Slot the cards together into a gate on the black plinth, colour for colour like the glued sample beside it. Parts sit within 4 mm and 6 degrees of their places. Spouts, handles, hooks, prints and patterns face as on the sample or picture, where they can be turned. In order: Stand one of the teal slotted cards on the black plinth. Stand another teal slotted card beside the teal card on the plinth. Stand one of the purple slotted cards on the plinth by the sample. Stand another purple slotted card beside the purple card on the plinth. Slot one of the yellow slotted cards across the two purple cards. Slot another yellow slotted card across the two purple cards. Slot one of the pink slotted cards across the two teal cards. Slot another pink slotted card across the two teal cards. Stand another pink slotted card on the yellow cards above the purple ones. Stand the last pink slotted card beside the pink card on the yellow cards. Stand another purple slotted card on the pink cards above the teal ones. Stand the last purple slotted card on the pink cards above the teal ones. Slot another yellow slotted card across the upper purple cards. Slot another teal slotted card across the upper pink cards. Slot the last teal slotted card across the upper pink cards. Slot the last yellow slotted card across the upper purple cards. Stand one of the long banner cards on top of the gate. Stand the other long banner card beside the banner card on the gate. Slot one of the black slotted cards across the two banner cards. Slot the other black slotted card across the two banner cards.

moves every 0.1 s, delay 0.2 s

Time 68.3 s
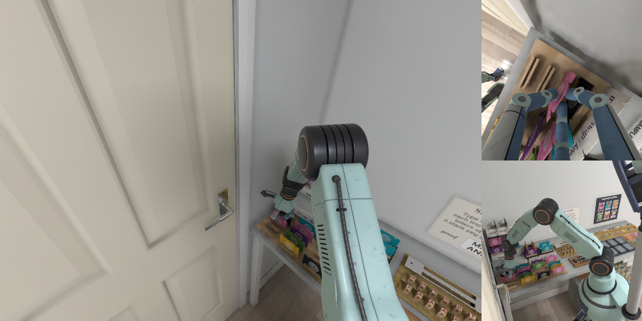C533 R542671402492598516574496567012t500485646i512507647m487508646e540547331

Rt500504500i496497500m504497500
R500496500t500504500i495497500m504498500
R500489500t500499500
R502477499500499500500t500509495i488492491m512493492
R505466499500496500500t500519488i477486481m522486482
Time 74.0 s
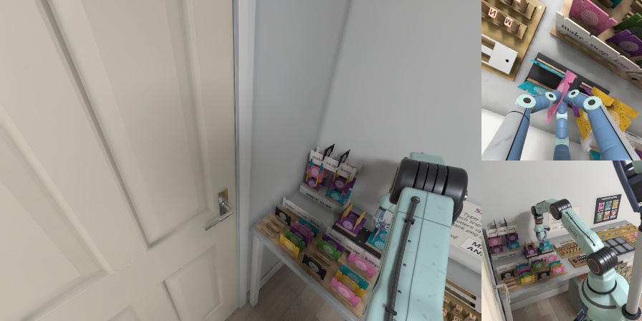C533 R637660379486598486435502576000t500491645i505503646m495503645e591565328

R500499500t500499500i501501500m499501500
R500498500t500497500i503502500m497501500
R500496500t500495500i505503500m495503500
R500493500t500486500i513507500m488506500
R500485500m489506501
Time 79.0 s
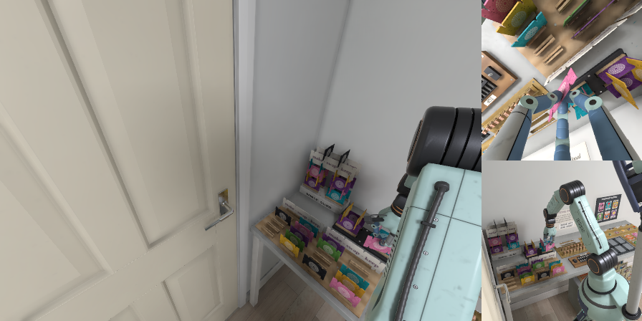C533 R624649357502600503538497593000t500493646i505505646m495505645e573532309

R518496509499472500500
R519497509500472500500
R519497509500472500500i474481475
R519497509499472500500
R519498510499471499500
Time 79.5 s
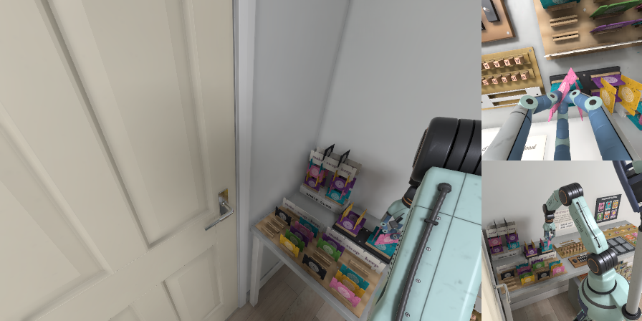C533 R633648361500600502490498599000t500493646i505505646m495505645e578537311

R518498510499472499500
R519500509499474500500
R519503509499476500500
R513509506500485500500
R506514503500494500500
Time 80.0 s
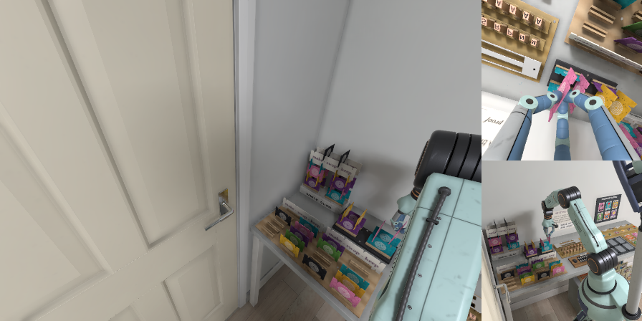C533 R644647366500600500442500581000t500493646i505504646m495505645e585544315

R502513501
R500508501
Rt499525483i474480475m528482475
R500501500
hold
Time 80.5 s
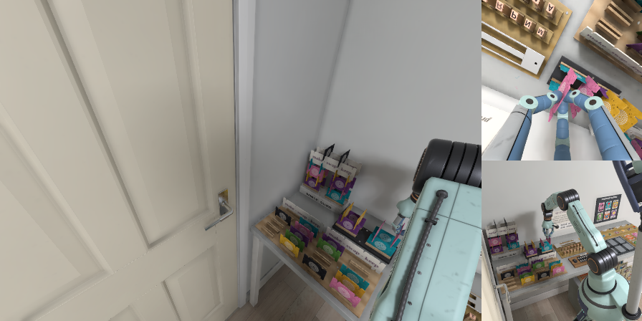C533 R646652368500600499434500575000t500493646i505504646m495505645e589549317

hold
hold
R501501500498502501500
R501503500496503502500
R501505501497502501500
R501505501499501501500
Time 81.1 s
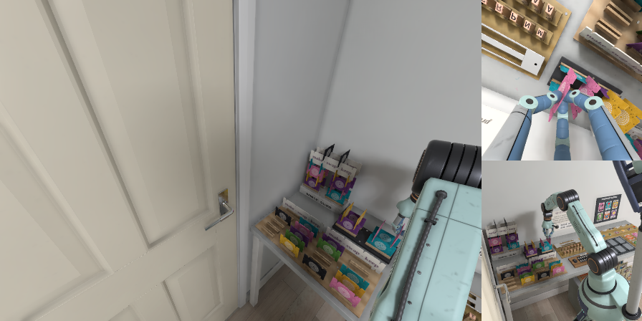C533 R647653368498600497436501577000t500493646i505504646m495505645e590551318

R500505500t499526483i475479475
R500505500
R500505500t499526482
R500505500
R500504500
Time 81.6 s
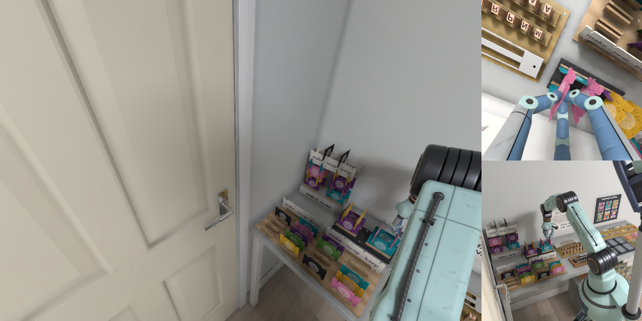C533 R647656368497600496436502577000t500493646i505504646m495505645e591553319

R500504500
R501505500499500499500t499526482
R501505500
R500505501499500499500t499526482
R500504501t499526482
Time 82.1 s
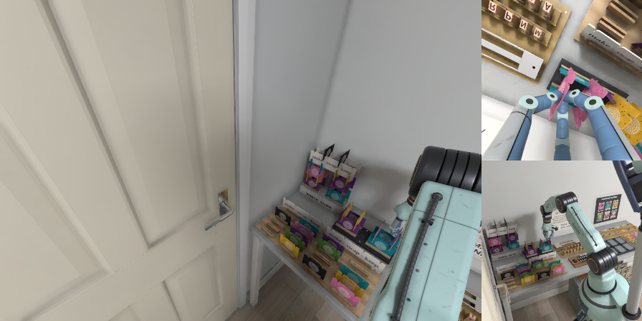C533 R647658368498600495436503577000t500493646i506504646m495505645e591554320

R500502501t499526482
Rt499526482
Rt499526482
Rt499526482
Rt499520487i480483482m522486482
Rt500507496i493494495m508495495
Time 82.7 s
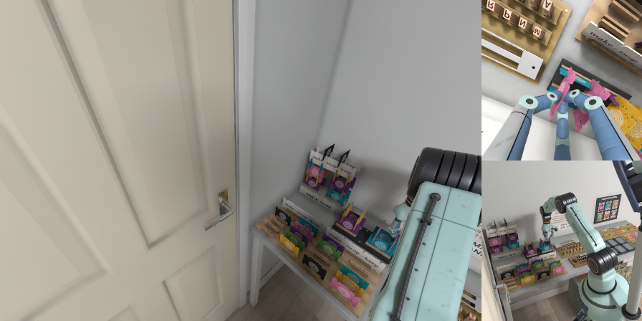C533 R647660368499600494436504577000t500493646i506504646m495505645e591555321

R500499500t500499500i501500500m499500500
Rt500497500i502502500m497502500
R500498500t500496500i504502500m496502500
R500496500t500485499i512506500m488506500
R500493500m488505501
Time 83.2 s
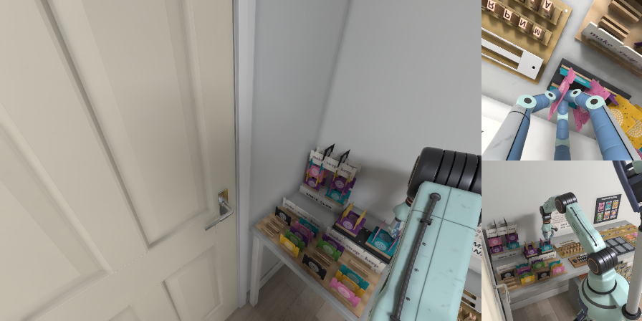C533 R647659368499600494436504577004t500489647i508506646m493506646e591555320

R500487500t500491500
R499482499500501500500t500498500i505502500m495502501
R491486494500503500500
R482492488500506500500
R473497482500514499500
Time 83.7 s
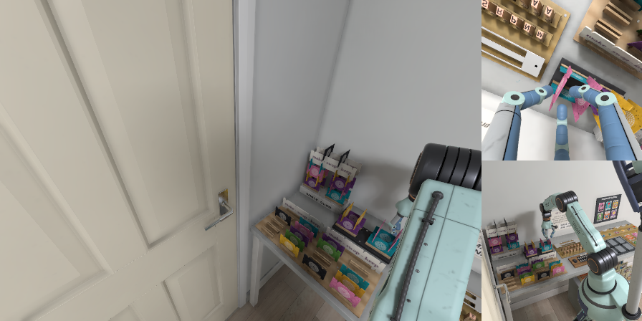C533 R646653367499600494437504578030t500476647i519511646m481512646e590552319

R467500479501521499500
R465502478501525500500
R465503477501527500500
R466504477501527499500
R466504478501527499500
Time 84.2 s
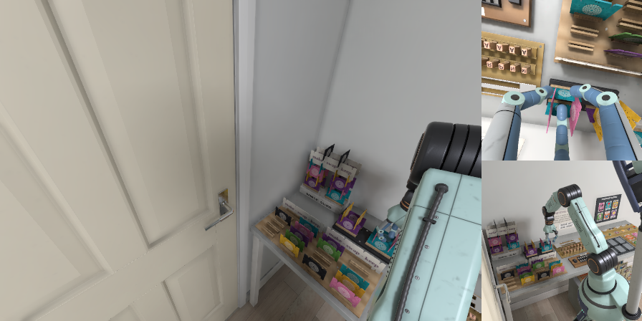C533 R630652357499600497468503595031t500476646i520511646m480512647e580539313

R465504478502527500500
R465505477502527500500
R466505477501526500500
R466505478501527500500
R466505479501527499500
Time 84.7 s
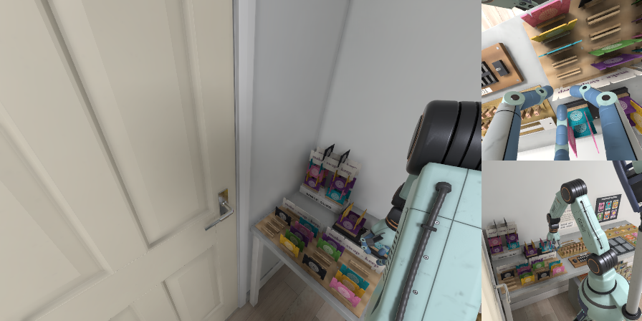C533 R611655345500600501519499598031t500476646i520511646m480512647e568529306

R466506479501526499500
R465507478502526500500
R467508479502525500500
R471509481501518500500
R477510485500510500500
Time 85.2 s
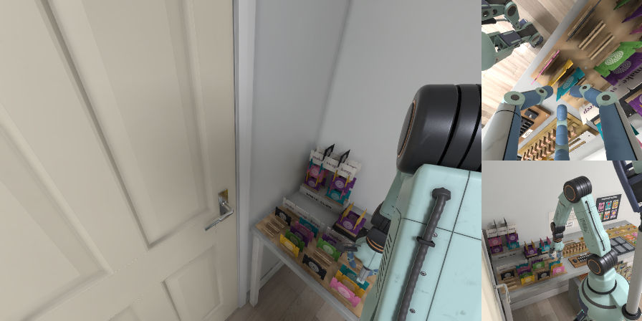C533 R590659332503600504568495574031t500476646i520511646m480512647e556522298

R488511492500505500500
R496511497
R500507500
hold
hold
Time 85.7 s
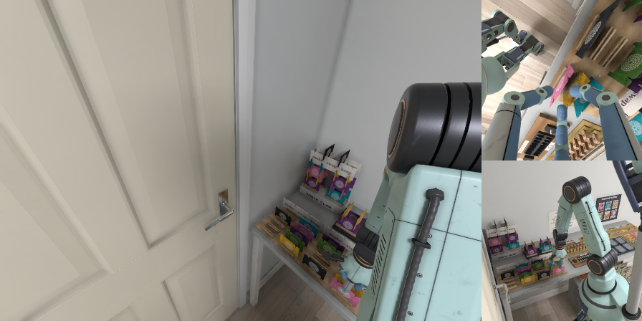C533 R584664328504600504575495566031t500476646i520511646m480512647e555522299

hold
R501505501t500505500i496498500m504497500
R501510501
R501512501t500505500m504497500
R501513501499500500500t500505500i496498500m505497500
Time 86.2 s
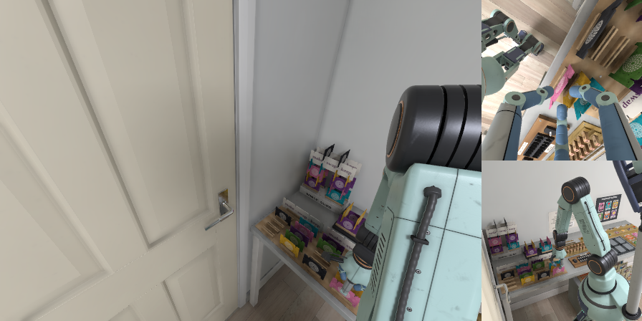C533 R584666328503600504575495567027t500479646i519511646m482511647e556523301

R500510500t500505500i496498500
R500507500t500505500i496498500m505497500
Rt500505500i496498500m505497500
Rt500505500i496498500m505497500
Rt500505500i496498500m505497500
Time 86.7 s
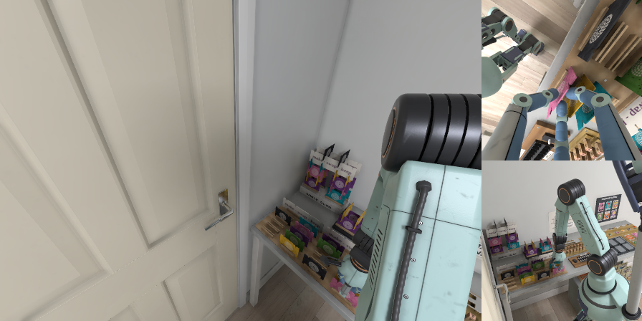C533 R584671328503600503574496567012t500486646i513508646m488507647e559527306

Rt500505500i496498500m505497499
R500495500t500499500i496497500m501499499
R500488500i495497500
R500477501t500499499i495496499
R501466504t500507497i494496496m507496496
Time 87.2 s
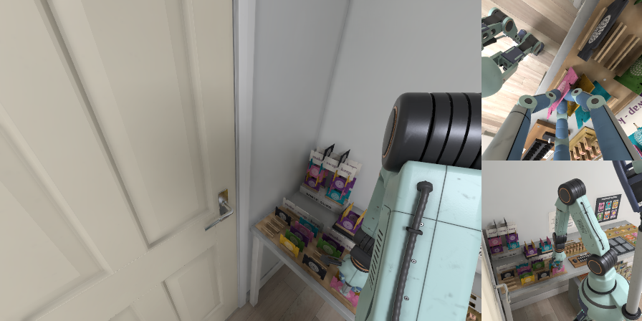C533 R584669328503600503574496567004t500489647i508505647m492505647e558525304

R506461511500500501500t500517491i483490487m519489487
R512464520t500525485i474485477m529484477
R519474532t500526483i472483474m530482473
R524483541i472483474
R526488546499500501500
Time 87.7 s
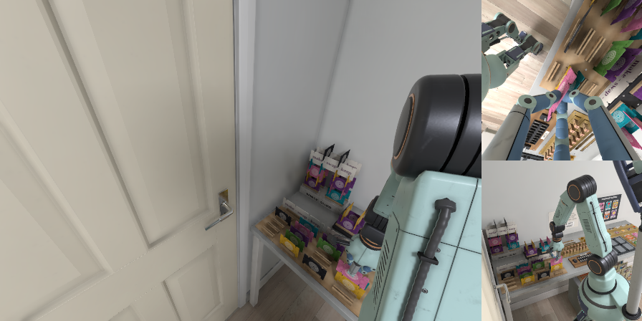C533 R588651335503600503574496567000t500492646i505504646m495504645e552519294

R527490548
R527491548
R526490547500501500500
R526490547
R527490548
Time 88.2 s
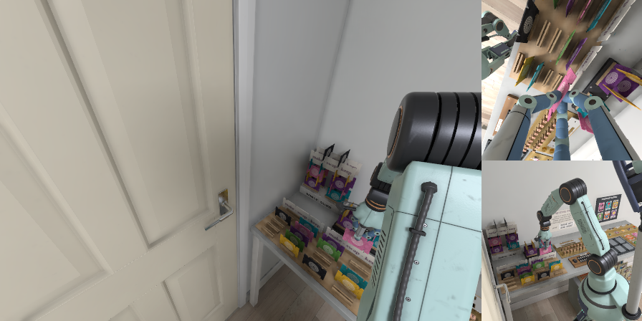C533 R603645360501600501575498566000t500492646i505504645m495504645e559526305

R527490548500500501500
R527490547
R528490547
R527491546501501500500
R522495540
